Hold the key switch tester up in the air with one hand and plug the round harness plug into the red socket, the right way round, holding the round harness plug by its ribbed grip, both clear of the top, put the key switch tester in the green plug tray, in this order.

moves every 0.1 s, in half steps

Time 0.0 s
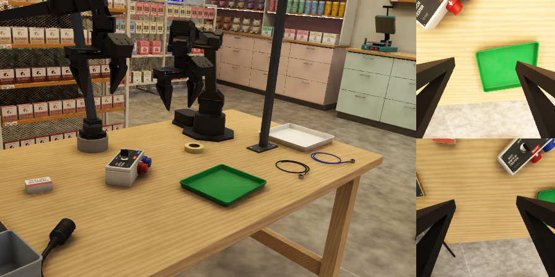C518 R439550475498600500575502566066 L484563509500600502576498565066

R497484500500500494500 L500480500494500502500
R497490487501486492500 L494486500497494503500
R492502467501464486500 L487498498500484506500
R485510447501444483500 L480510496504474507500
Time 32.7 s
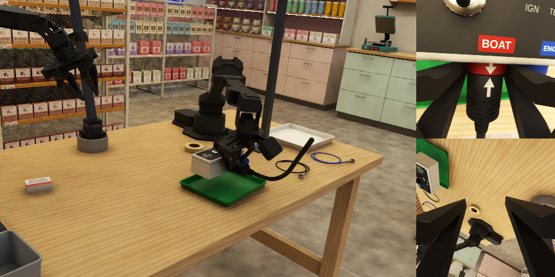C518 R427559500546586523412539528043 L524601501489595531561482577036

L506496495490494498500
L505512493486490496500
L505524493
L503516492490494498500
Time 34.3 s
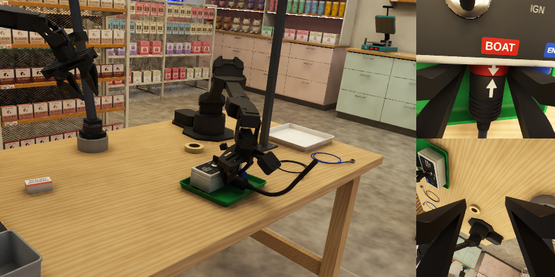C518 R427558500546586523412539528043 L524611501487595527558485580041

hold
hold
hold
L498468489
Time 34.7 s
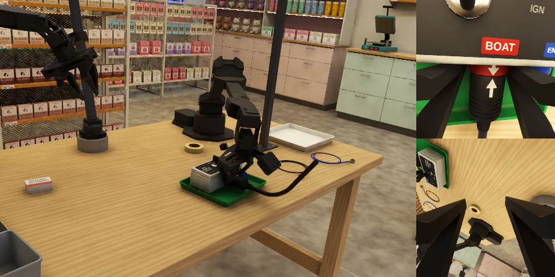C518 R427558500546586523412539528043 L524611501487595528558485580041

L497450487
L495430483494498502500
L497410481
L496388490493500501500
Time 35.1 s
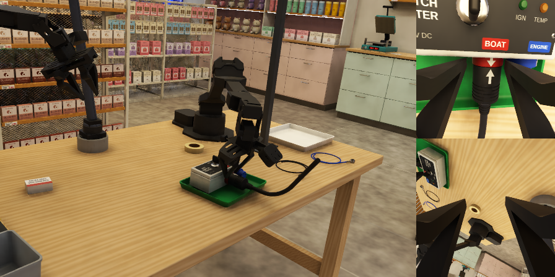C518 R427558500546586523412539528043 L524604500485595528558486580041

L500370503492500499500
L500360521
L499352535492498499500
L501374531
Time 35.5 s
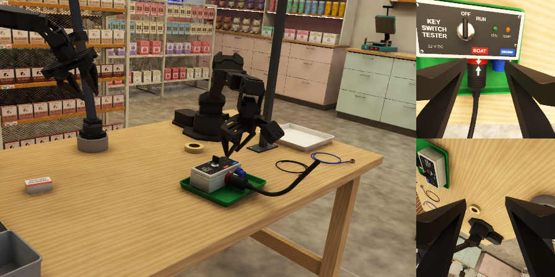C518 R427558500546586523412539528043 L523588503485595528559485580041

hold
L505450512
hold
hold
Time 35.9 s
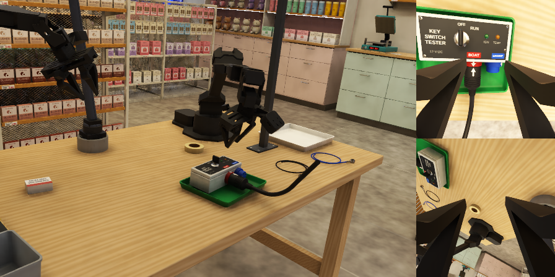C518 R427558500546586523412539528043 L523585505485595529559485579041

hold
hold
hold
hold
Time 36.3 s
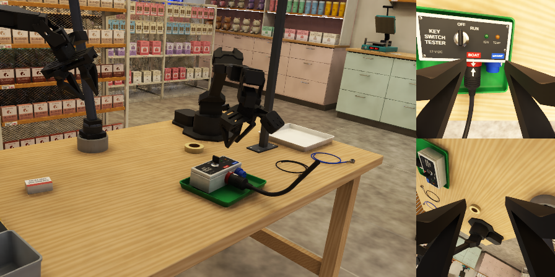C518 R427558500546586523412539528043 L523585505485595529559485579041

hold
hold
hold
hold
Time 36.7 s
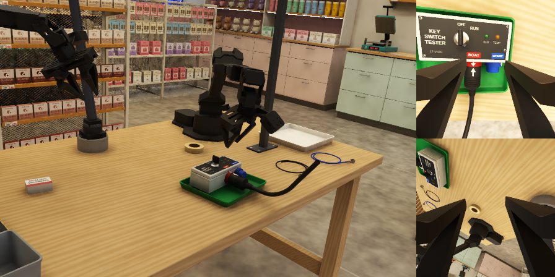C518 R427558500546586523412539528043 L523585505485595529559485579041

done
